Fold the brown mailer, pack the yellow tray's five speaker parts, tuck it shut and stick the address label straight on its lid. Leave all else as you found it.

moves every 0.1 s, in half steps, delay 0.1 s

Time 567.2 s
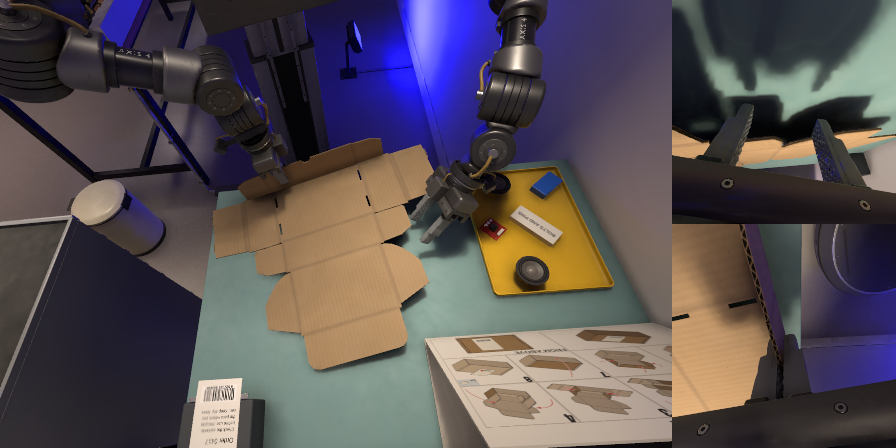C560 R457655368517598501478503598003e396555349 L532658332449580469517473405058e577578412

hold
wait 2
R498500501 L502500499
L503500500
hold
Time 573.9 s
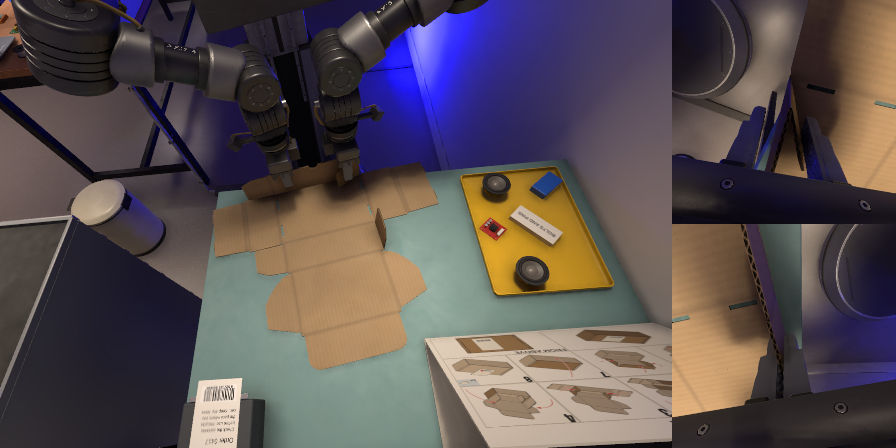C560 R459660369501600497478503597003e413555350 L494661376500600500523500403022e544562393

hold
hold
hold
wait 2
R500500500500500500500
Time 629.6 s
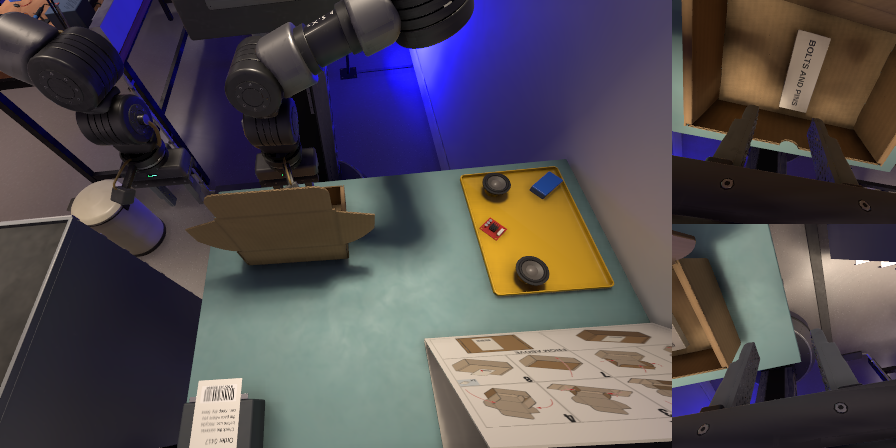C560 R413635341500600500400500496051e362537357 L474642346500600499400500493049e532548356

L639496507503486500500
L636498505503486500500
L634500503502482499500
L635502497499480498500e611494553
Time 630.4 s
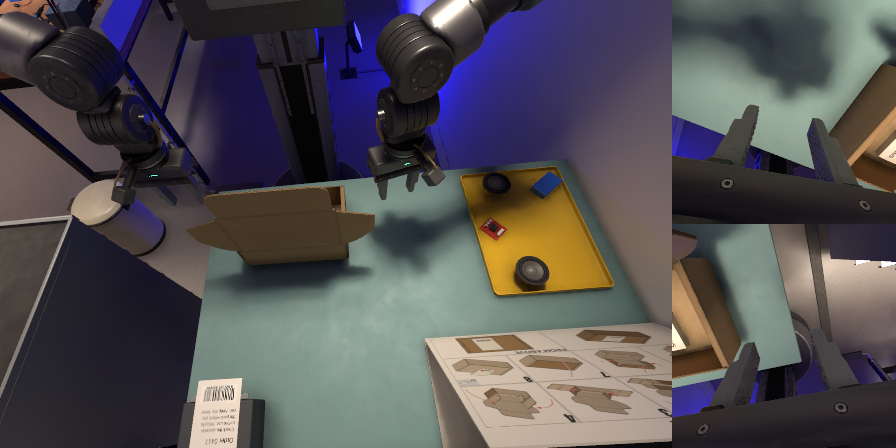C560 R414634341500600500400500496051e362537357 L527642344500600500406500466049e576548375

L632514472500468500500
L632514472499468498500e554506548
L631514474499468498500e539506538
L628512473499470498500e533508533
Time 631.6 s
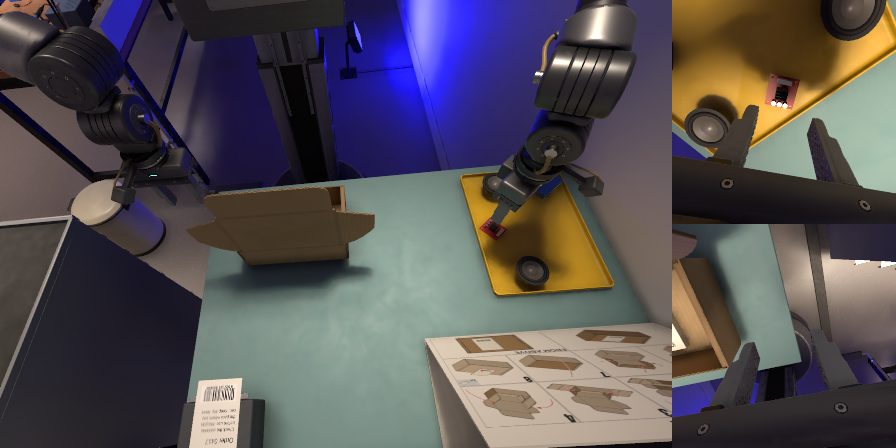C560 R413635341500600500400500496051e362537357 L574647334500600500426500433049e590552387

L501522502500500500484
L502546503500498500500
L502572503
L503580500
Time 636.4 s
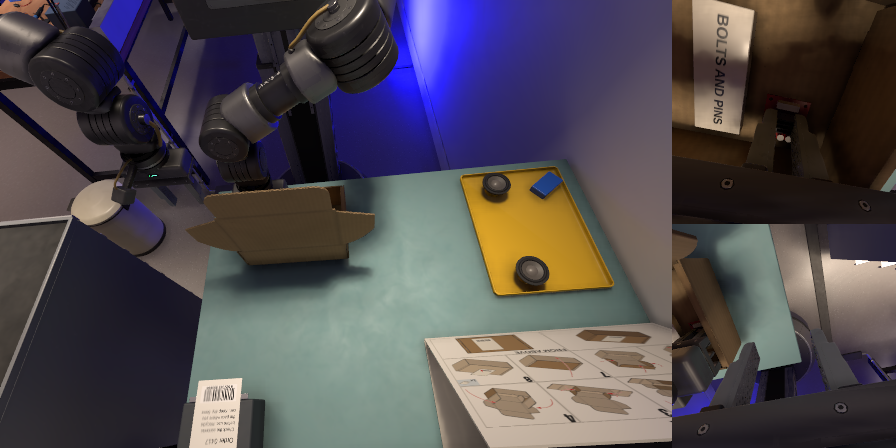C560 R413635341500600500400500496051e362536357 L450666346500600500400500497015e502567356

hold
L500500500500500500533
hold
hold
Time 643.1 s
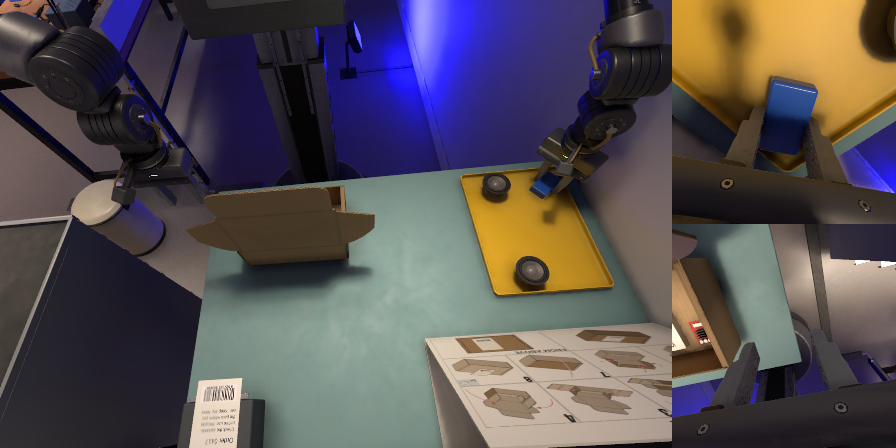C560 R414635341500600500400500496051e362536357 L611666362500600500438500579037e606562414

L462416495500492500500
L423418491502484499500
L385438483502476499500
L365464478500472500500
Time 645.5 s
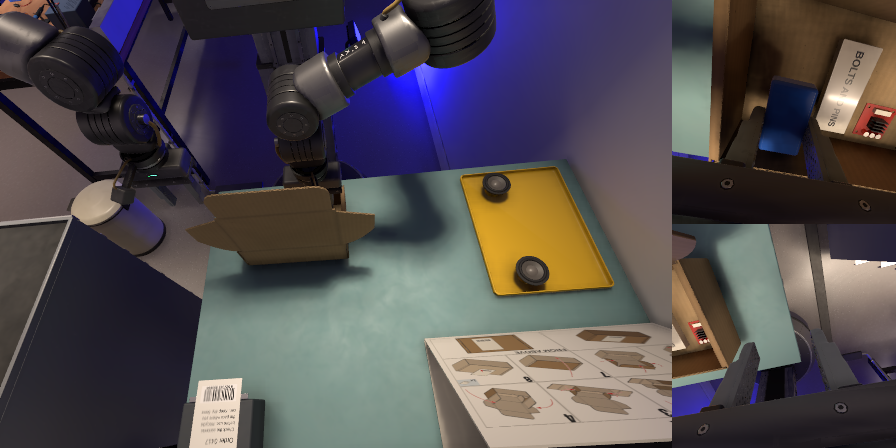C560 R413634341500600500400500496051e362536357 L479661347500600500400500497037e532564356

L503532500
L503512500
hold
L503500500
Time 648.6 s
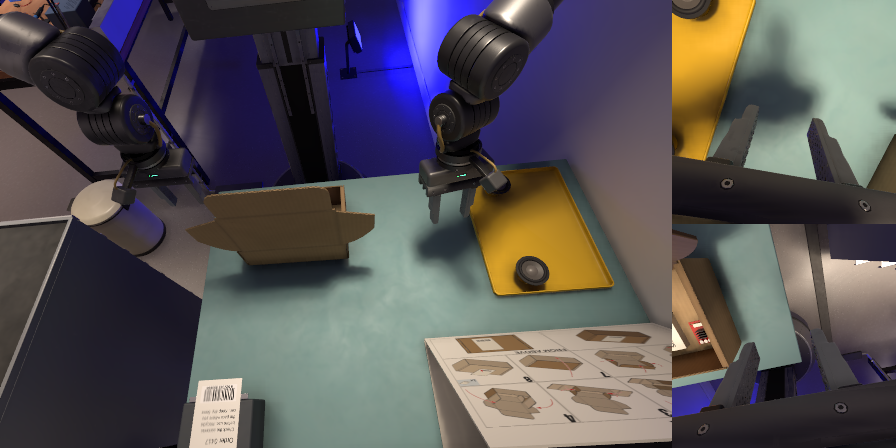C560 R414635341500600500400500496051e362537357 L550640325507596471402501479049e587549384

L622498433480492497500e534508537
L622496433482492498500
L605496440483492497500
L582498454488492496500
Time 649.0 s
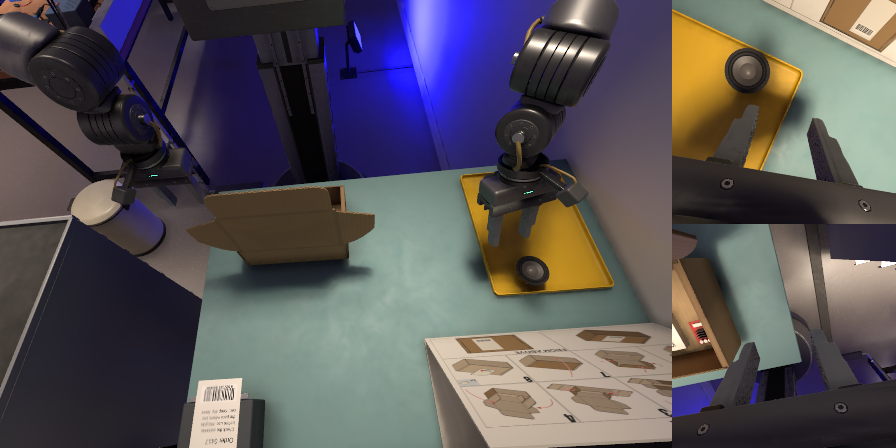C560 R414635341500600500400500496051e362537357 L574640313511591461404500474049e592552390

L551498469490496497500
L523496484
L504498495
hold
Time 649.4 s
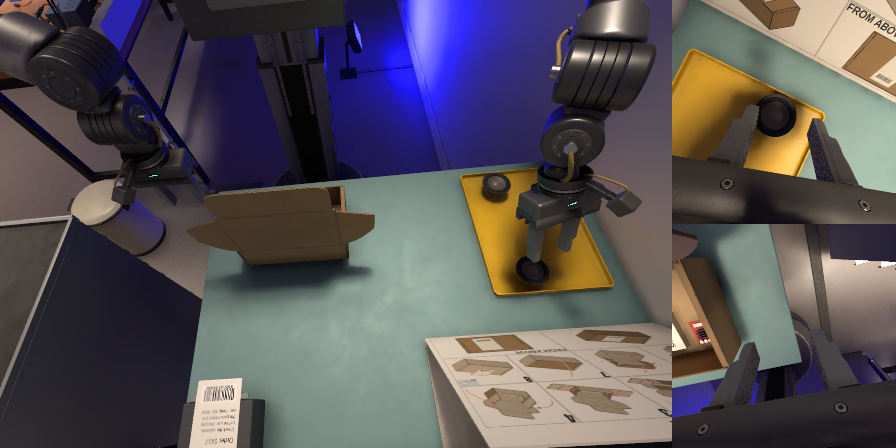C560 R413635341500600500400500496051e362537357 L584640307513589457404500471049e593553391

hold
hold
hold
L497500500
L497500500
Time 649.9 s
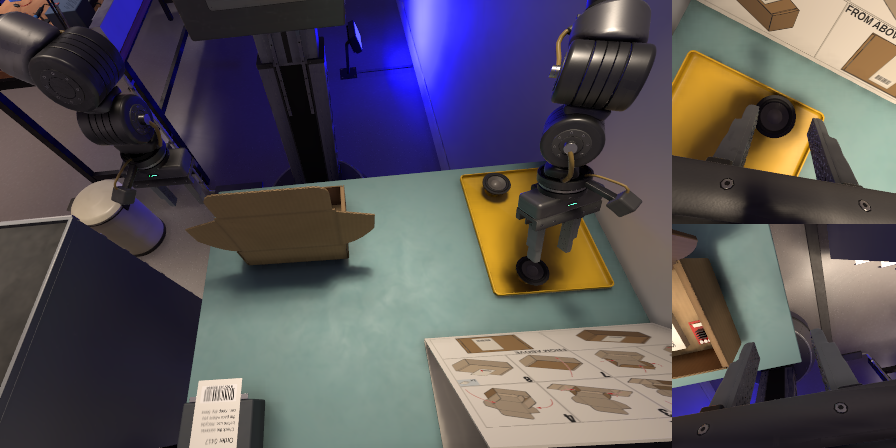C560 R413635341500600500400500496051e362537357 L583640307513589456404500471049e593553391

hold
hold
L503518500500500500534
L506538501
L507552503
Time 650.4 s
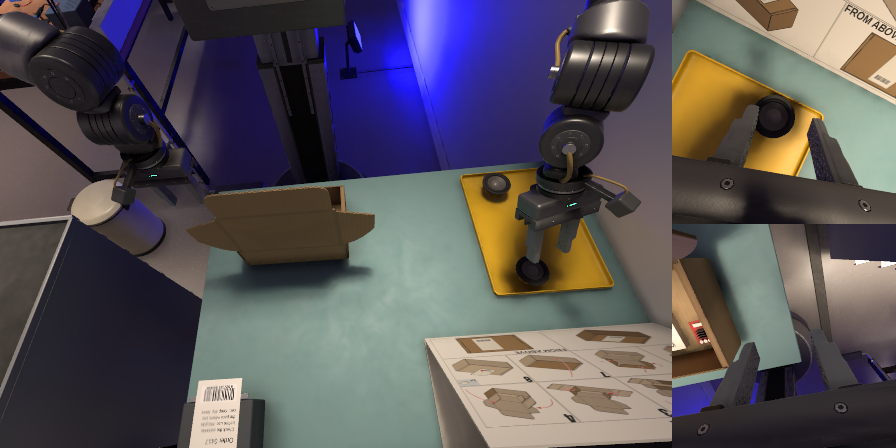C560 R413634342500600500400500496051e362537357 L583642307513589457404500471049e593555390

L507554500
L506564501
L503570500
L501564502
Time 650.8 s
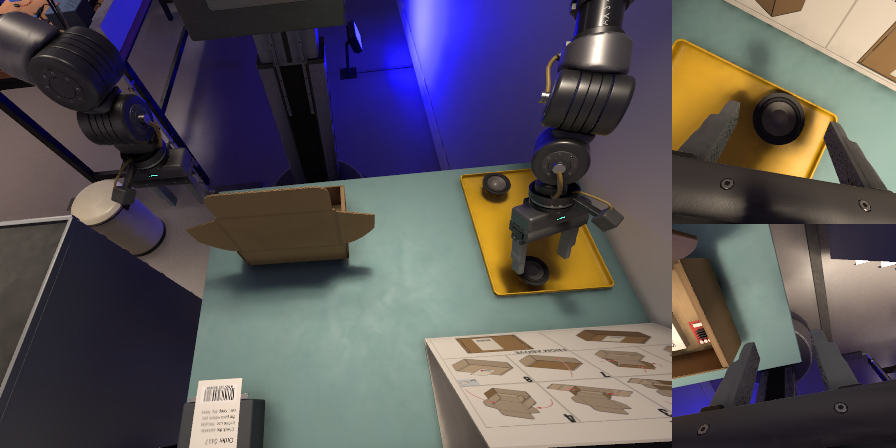C560 R413634341500600500400500496051e362537357 L585654307513589457404500471083e591562388

L500550500
L500528500
L500512500
hold
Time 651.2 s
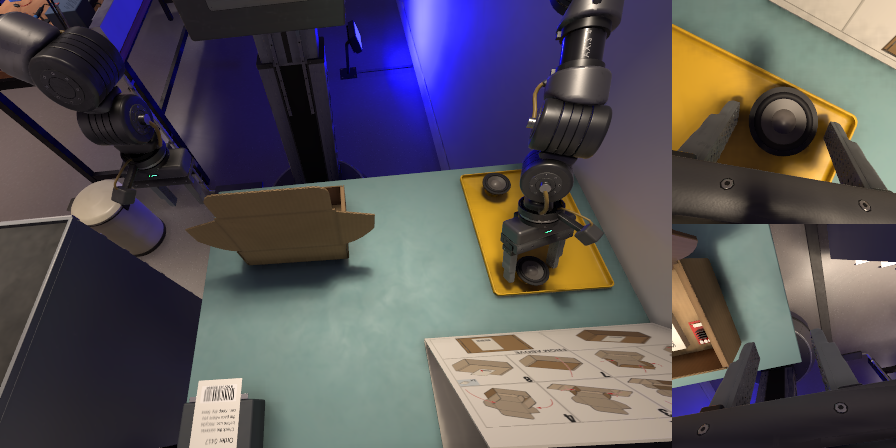C560 R414635341500600500400500496051e362537357 L585662307513589457404500471083e590566387

hold
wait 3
L501498502
hold
L501498502
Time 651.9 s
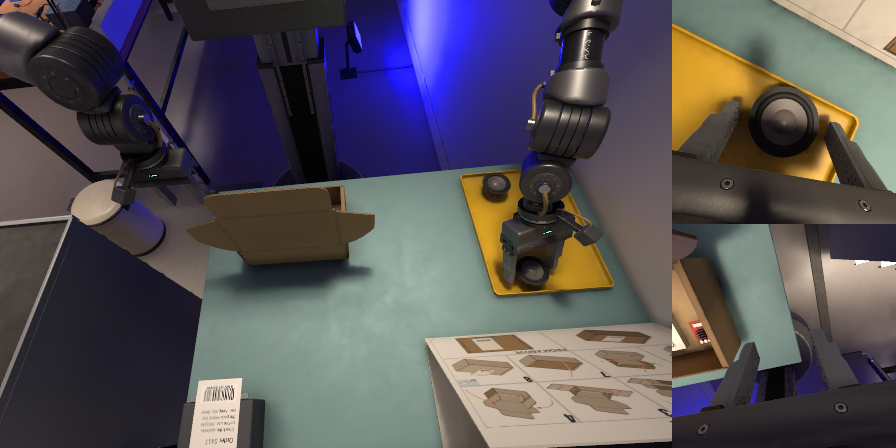C560 R413635341500600500400500496051e362537357 L585662307513589457404500471083e590566387

hold
hold
L500500500500498500460
L500500500500498500460
L500500500500500500460
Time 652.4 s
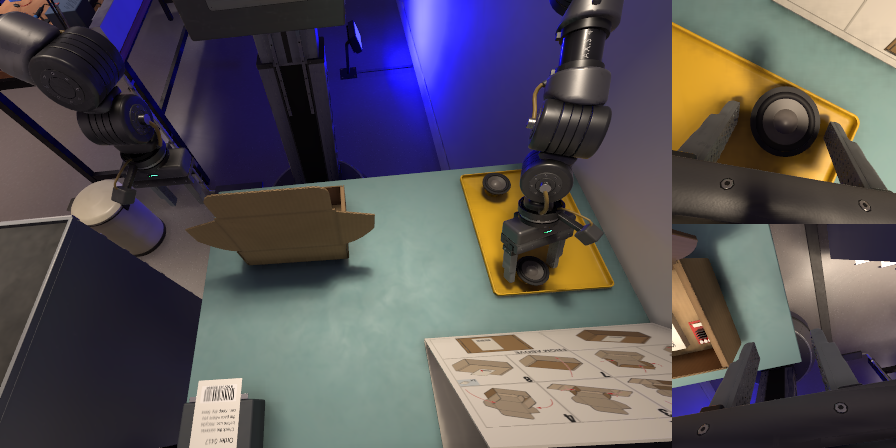C560 R413635341500600500400500496051e362537357 L585662307514589457404500470083e590566387

hold
hold
L498498501500500500460
L498498501500500500460
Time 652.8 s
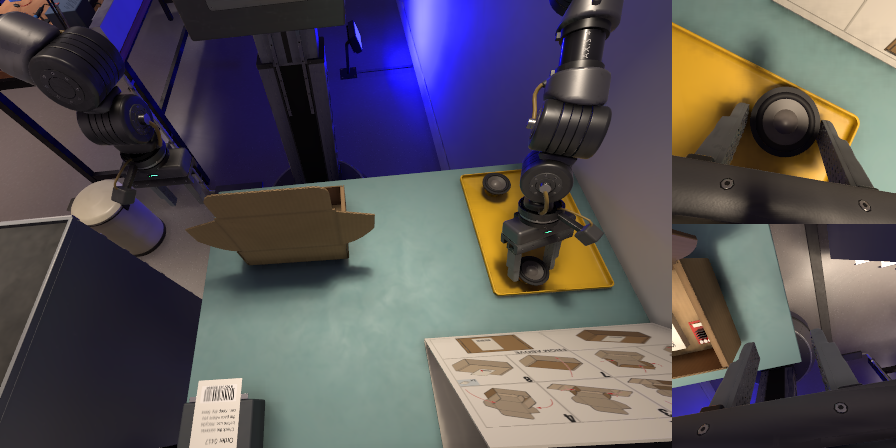C560 R413635341500600500400500496051e362537357 L585662307513589457404500471060e590566387

L500498500500500500490
L500482500500500500490e501482502
L500454500500500500490
L481426508
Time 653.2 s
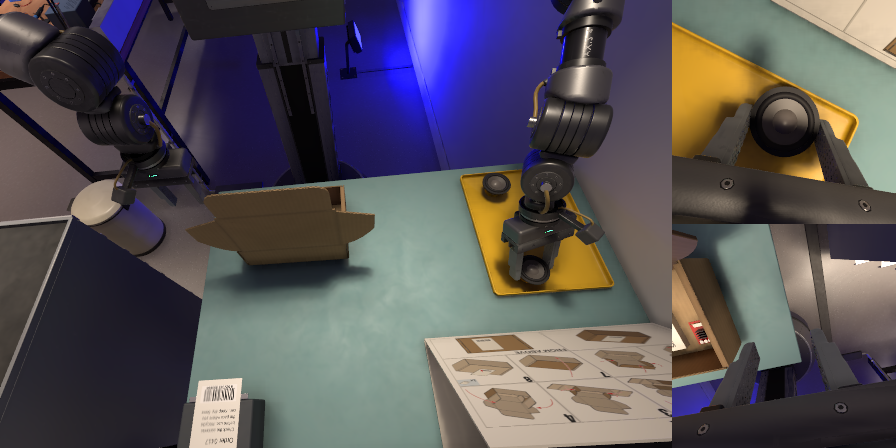C560 R414634341500600500400500496051e362536357 L585658307513589457404500471060e591563388

L452414526500504500500
L416422545500508500500
L391446560500510500500
L375472566501510502500e494476495
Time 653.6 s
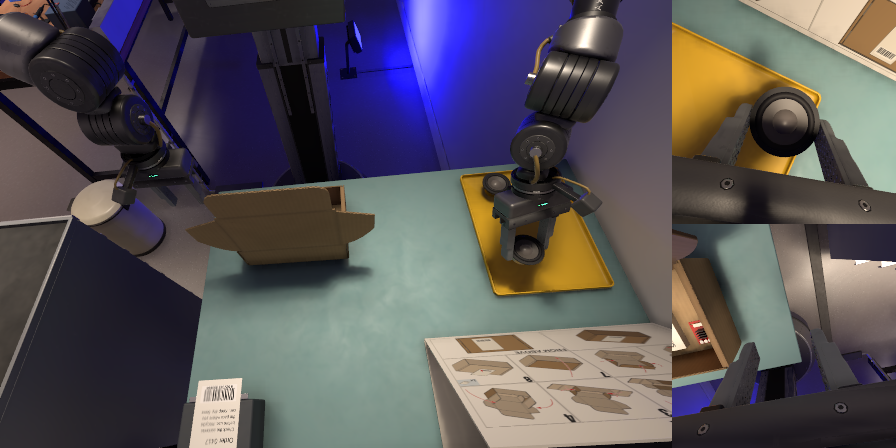C560 R414635342500600500400500496051e362536357 L571644315512589456403500475060e594555392

L370482570503510500500e481476479
L369484571503510500500e469482463
L366480570502512499500e456480452
L366482573500512500500e439478438
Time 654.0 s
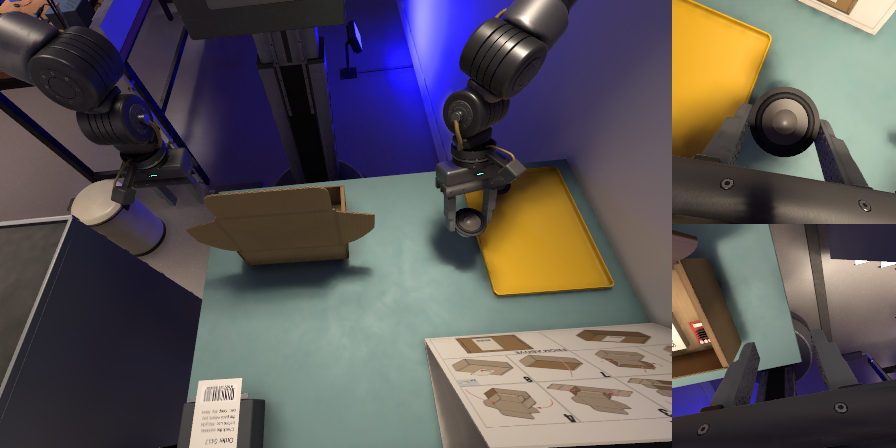C560 R414634341500600500400500496051e362536357 L546641328508589455402500481060e589551386

L369482571500510500500e423476429
L368482569500510500500e402470420
L366482568502510499500e373470411
L361486549502510499500e342452411
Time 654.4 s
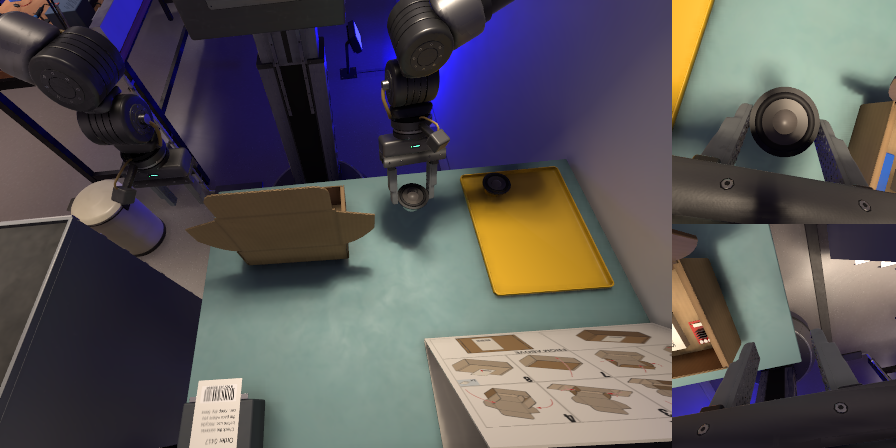C560 R414634341500600500400500496051e362536357 L521637342505589455401500488060e571546371

L358490517502508499500e325452423
L353496486500506500500e332466440
L356500467500504500500e355490458
L358502458501504502500e367506472
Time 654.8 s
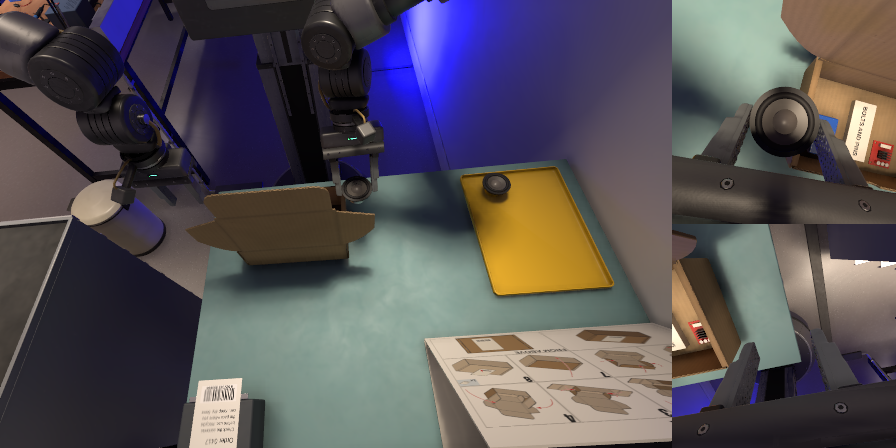C560 R413635341500600500400500496051e362536357 L493636341504589455400500492060e539539359

L360502455501504502500e377508482
L362500453498504501500
L360500455498504501500
L376520460498504501500
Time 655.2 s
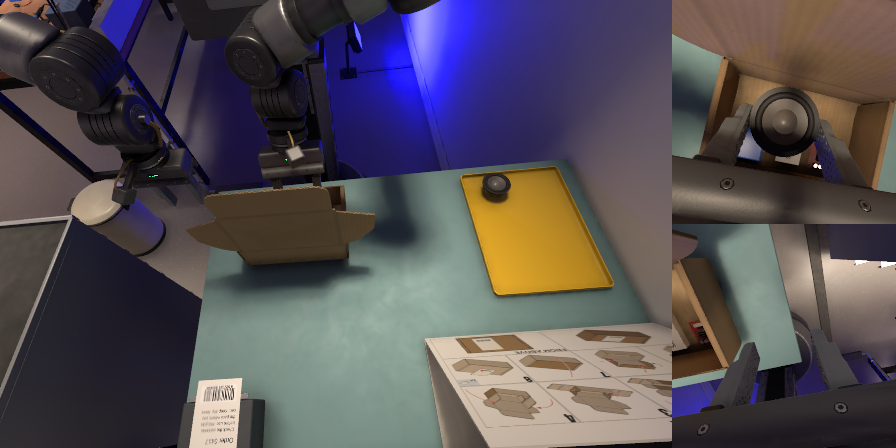C560 R413635341500600500400500496051e362537357 L466637332503589455400500495060e515542356

L405558469
L446590482498502501500
L477604492
L496594498498502501500
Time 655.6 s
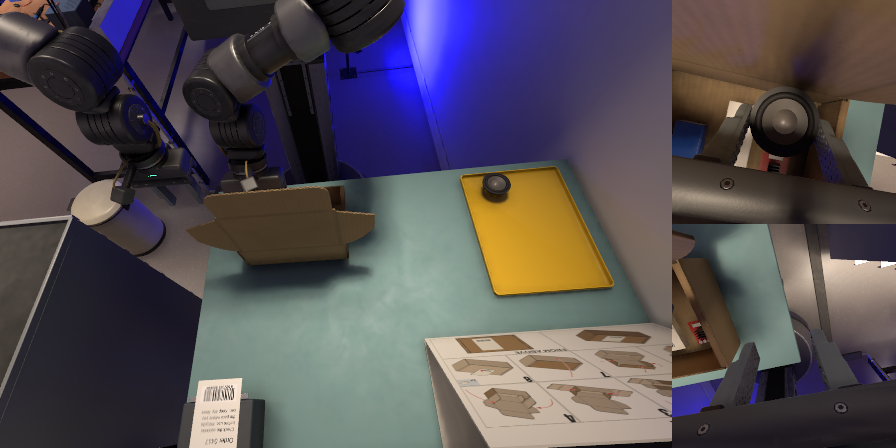C560 R413635341500600500400500496051e362536357 L452651328502589455400500496060e502555356

L503576500
L506546501
L503522500
hold
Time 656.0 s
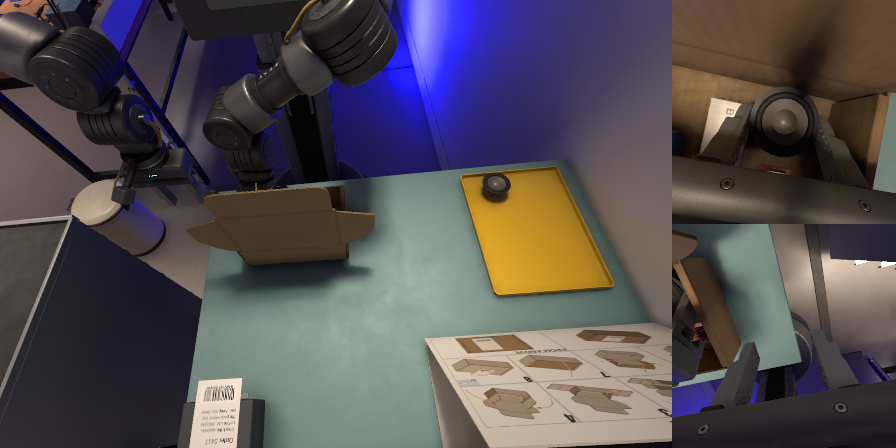C560 R413635341500600500400500496051e362536357 L453662328501589455400500497060e501564356

hold
hold
L501500502500500500510
L501500502500500500509
hold
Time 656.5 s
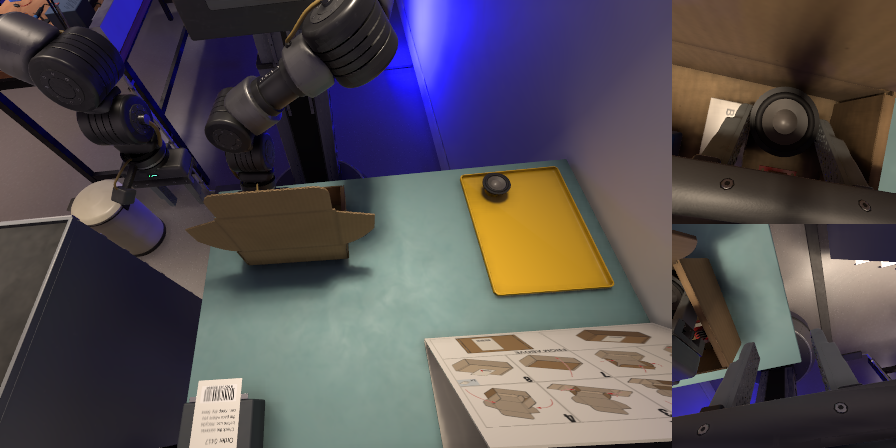C560 R413635341500600500400500496051e362537357 L453662328501589455400500497069e501564356

L500498500
L500484500
L500456500
L501420502
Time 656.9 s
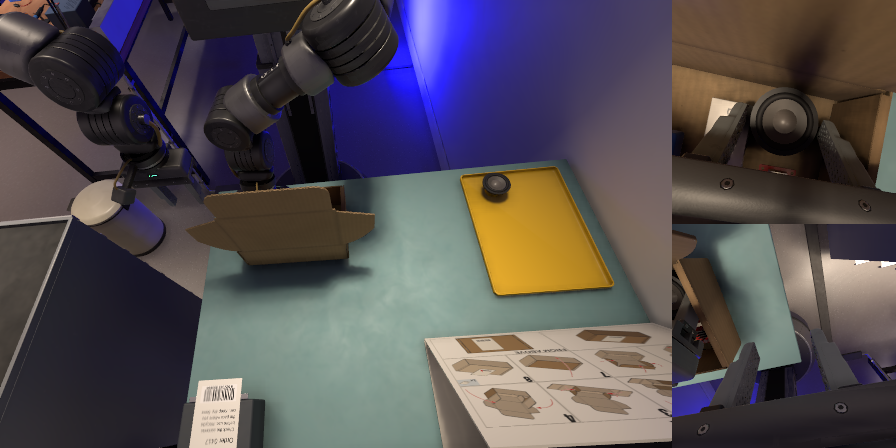C560 R413635341500600500400500496051e362537357 L453659328501589455400500497069e502562356

L505388504
L531390512500498500500
L571414524500494500500e551410503
L609452536502490499500e569424505
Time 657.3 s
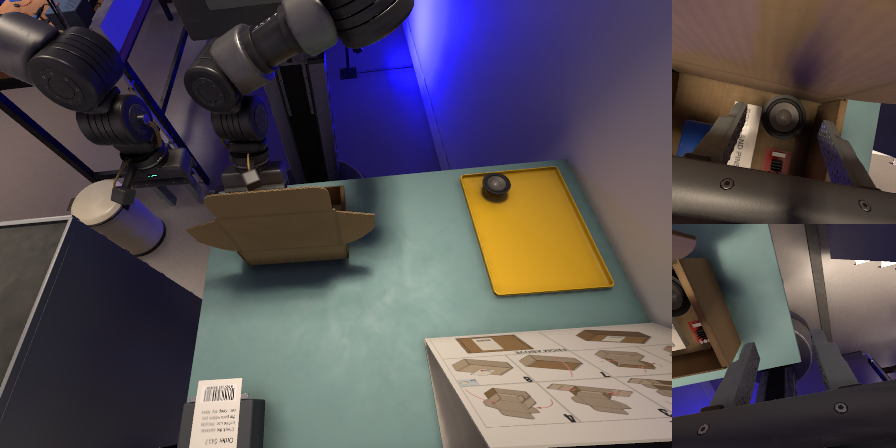C560 R413635342500600500400500496051e362537357 L458639330502589454400499495069e508546356

L630478542502486499500
L636496546502486499500
L638500547502486499500
L638500547502486499500
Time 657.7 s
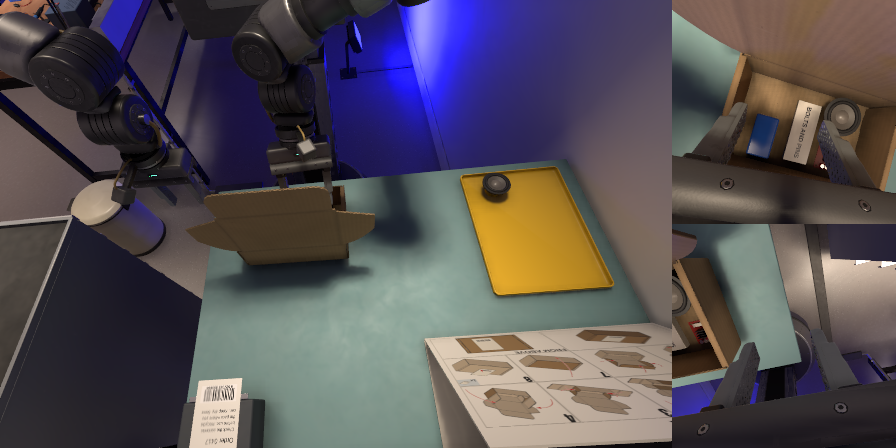C560 R413635341500600500400500496051e362536357 L484636338506589455401500487069e527539357

L638500547502486499500e610490520
L640502545502484499500e610492527
L639506541500480500500e608498534
L639512537500476500500
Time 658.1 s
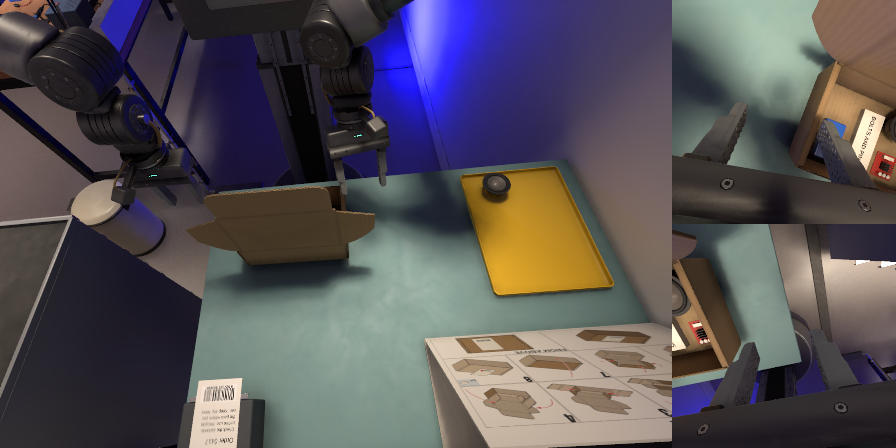C560 R413635341500600500400500496051e362537357 L511636347510589456403499476069e549537362

L641516530502470499500
L643520526502466499500
L641520525502464499500
L642522527499464498500
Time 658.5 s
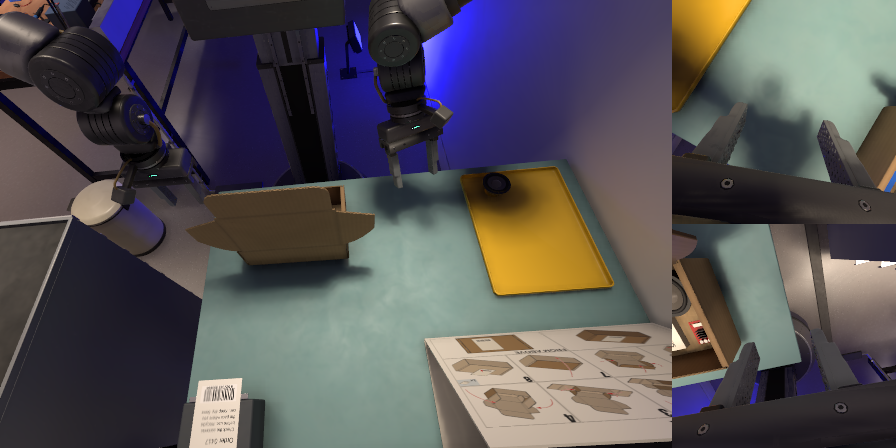C560 R413635341500600500400500496051e362537357 L538640352519589460410500456069e573542373

L642520527499464498500
L642520527499464498500
L641518525500466500500
L624516523500470500500
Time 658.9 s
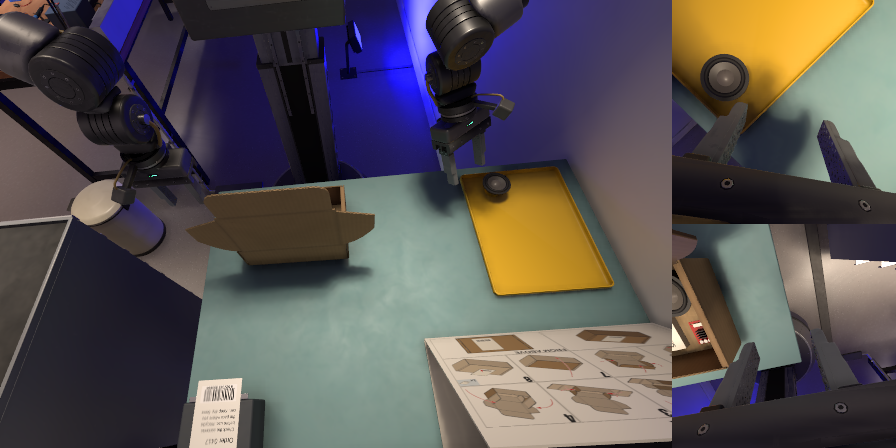C560 R413635341500600500400500496051e362537357 L566644357529589465423500436069e595548394

L596514518500476500500
L560508512499484498500
hold
L504500499
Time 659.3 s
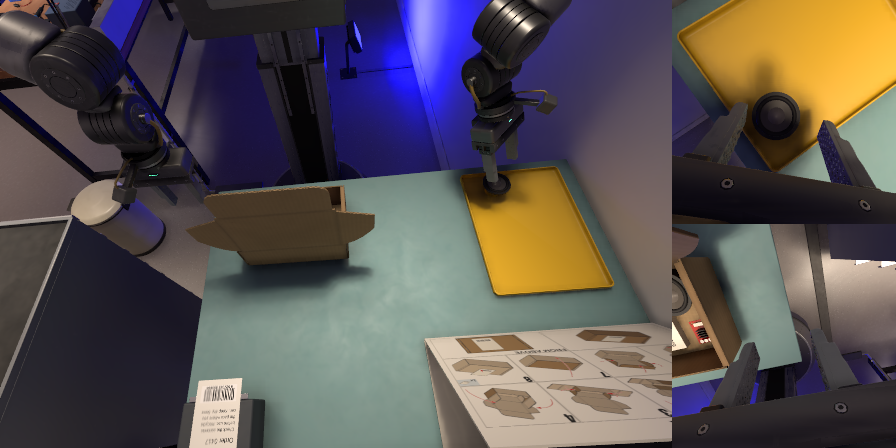C560 R414634342500600500400500496051e362537357 L580646360533589469432500427069e602551405

L499500498502500499500
L500500500
hold
L501502502500500500513
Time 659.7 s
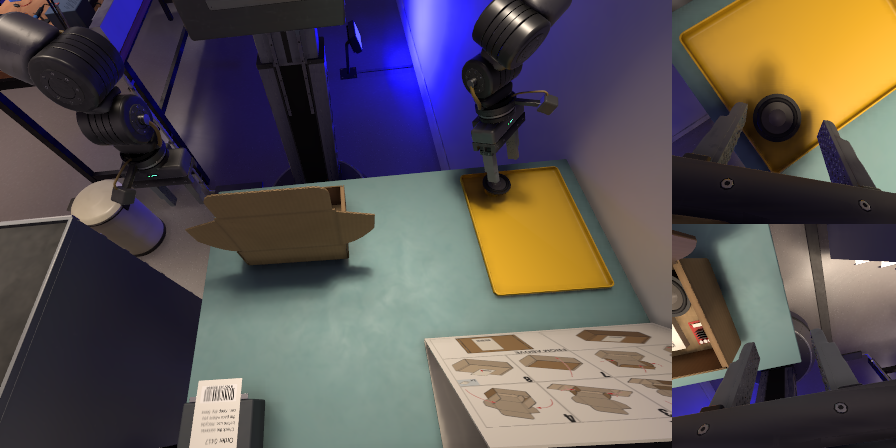C560 R413635341500600500400500496051e362537357 L580646360533589469432500427069e602551405

L501518502e503518505
L502538503e506540505
L502558503e506550501
L502568503e504556502
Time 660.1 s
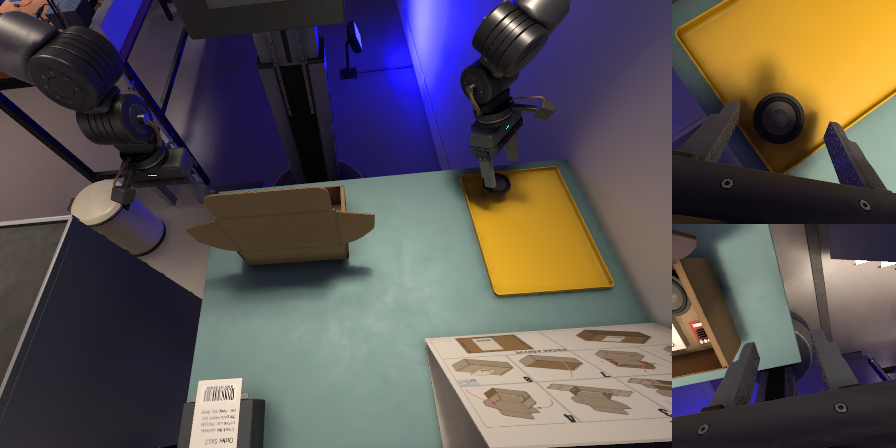C560 R413635341500600500400500496051e362536357 L580652360533589470432501427082e603557405

L501560502498500501500
L501544502
L500522500
hold
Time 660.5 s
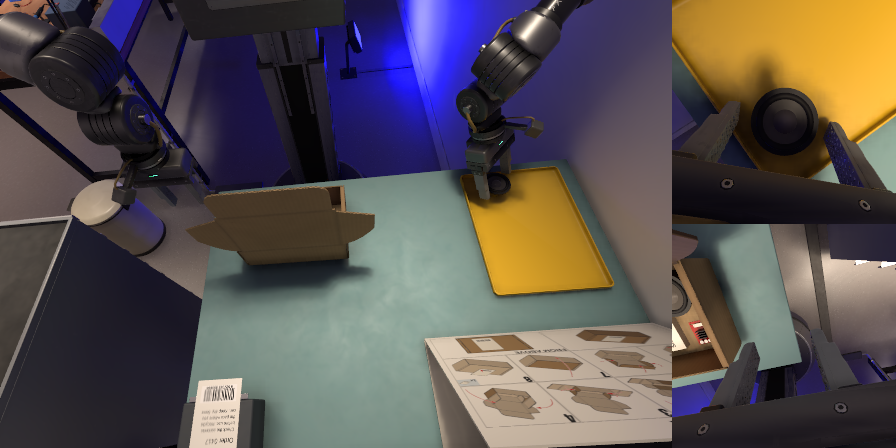C560 R414634341500600500400500496051e362536357 L580662361533589469432500427082e603563405

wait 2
L500500500500500500460
L498500501500500500460
L498500501500500500460
L500500500500500500460
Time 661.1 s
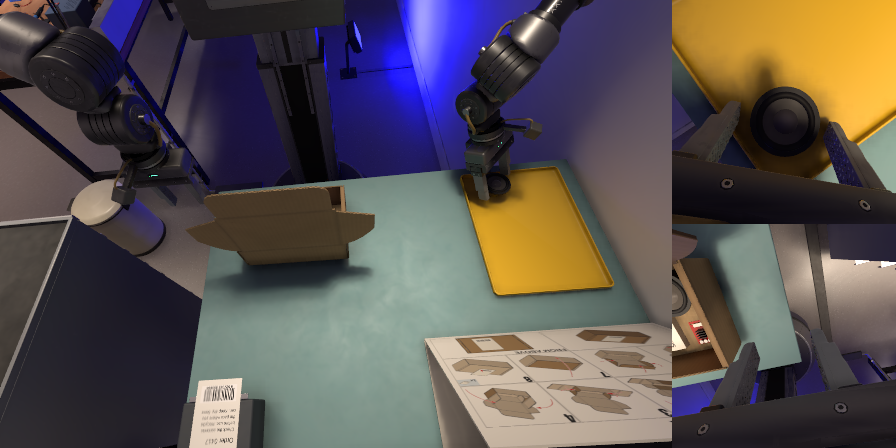C560 R413635341500600500400500496051e362536357 L580662361533589469432500427067e602564405

L500500500500500500460
L500500500500500500490
L500494500500500500490
L500472500500500500490
L494444499
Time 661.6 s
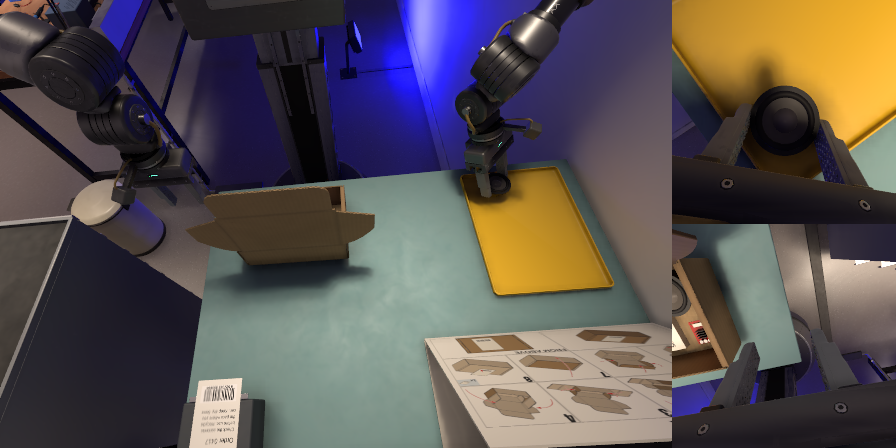C560 R414635341500600500400500496051e362537357 L580661361533589469432500427060e603563406

L469418495500508500500
L439412490500516500500
L402432479500526497500e449452418
L375458473500532497500e422448386
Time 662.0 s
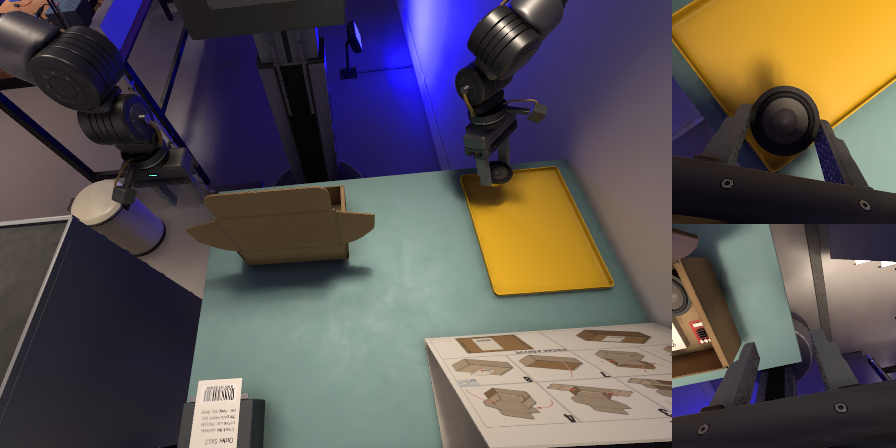C560 R414634342500600500400500496051e362537357 L573647359530589466427499432060e600555400

L362474471502536499500e399446375
L360478472500536500500e389448385
L361478476500538500500e384456398
L359476477500538500500e380464411
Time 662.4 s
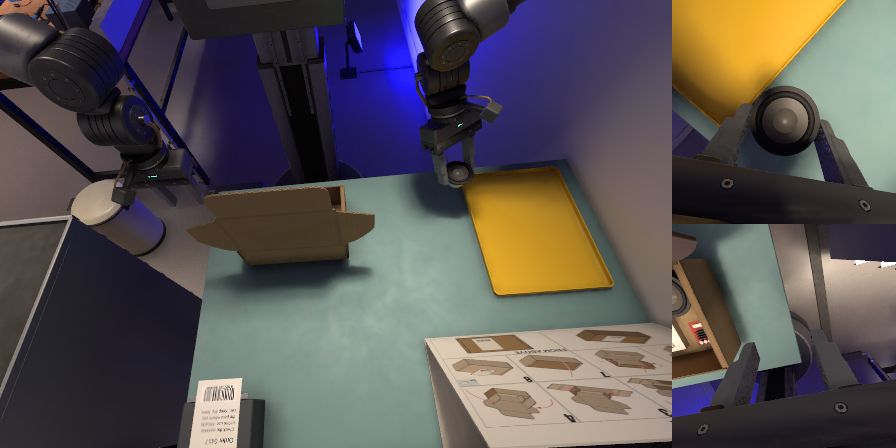C560 R413635341500600500400500496051e362536357 L547641354522589460413500451060e578545377

L359478477501536502500e376456426
L361480473501536502500e376460439
L364482464500532500500e384472450
L367488457500528500500e396488461
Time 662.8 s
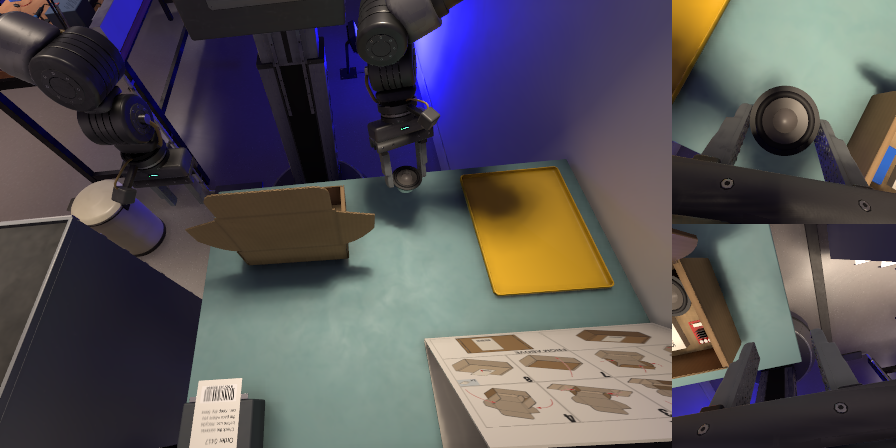C560 R413634341500600500400500496051e362536357 L519637349512589456403500474060e554538364

L371494446500524500500e406500468
L374498437498520501500e413506474
L375504431498518501500e415514477
L383514436500516503500e420528481
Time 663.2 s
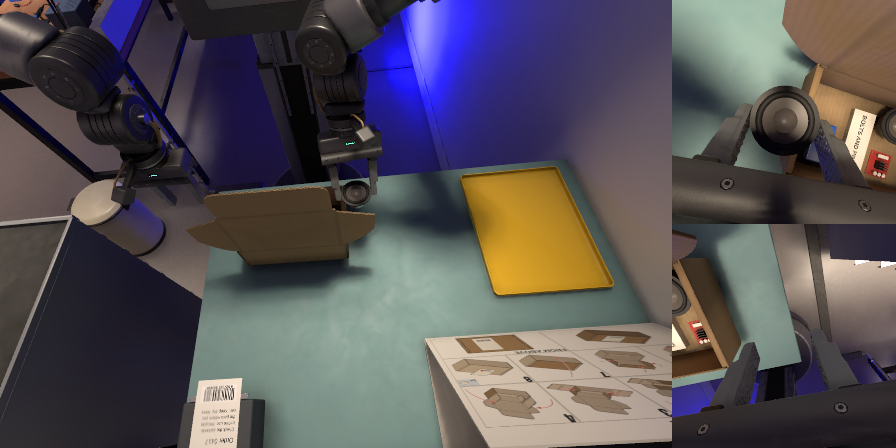C560 R414634341500600500400500496051e362536357 L494637338506589455401501489060e536539358

L414546451498512501500e446558482
L446580469498508501500
L481602487
L497598495
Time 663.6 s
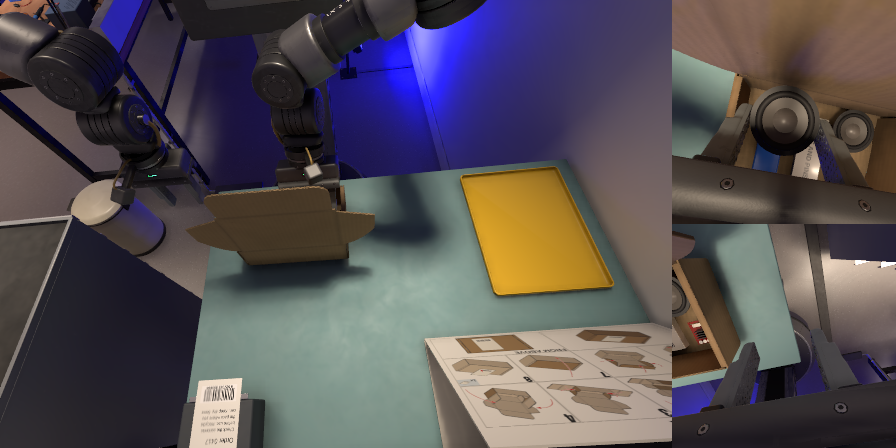C560 R413635341500600500400500496051e362536357 L478647329502589455400500497060e526552355

L503582500
L504558502
L504530502
hold
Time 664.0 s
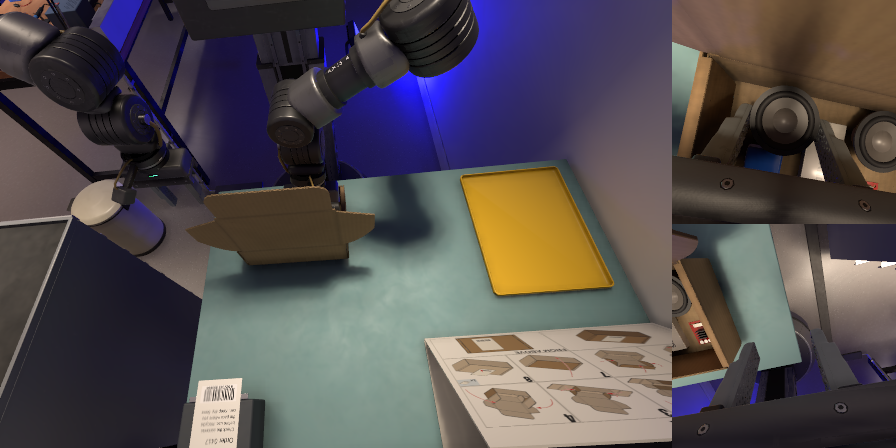C560 R413635341500600500400500496051e362536357 L478662329502589455400500497060e526563355

hold
hold
hold
L500500500500500500510
